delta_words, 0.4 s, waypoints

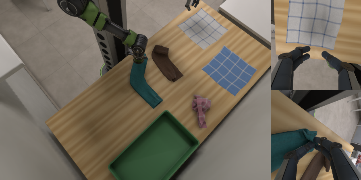R 41 927 565, 13 81 58, 17 -59 79, 0, tips 0 -10 144, 12 2 146, -12 2 147. L 379 846 884, 19 98 -9, -73 8 -68, 30, tips 0 24 145, 12 -23 146, -12 -23 146. Base. Camera 1750, 1 94 33, 100 -1 0

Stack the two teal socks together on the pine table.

R left 1 up 2 near 10 tipaway 10 tipright 3 open 1t500523488i500483490m500481489 L right 0 tipaway 0 close 1t500500500i500500500m500500500 B500500500
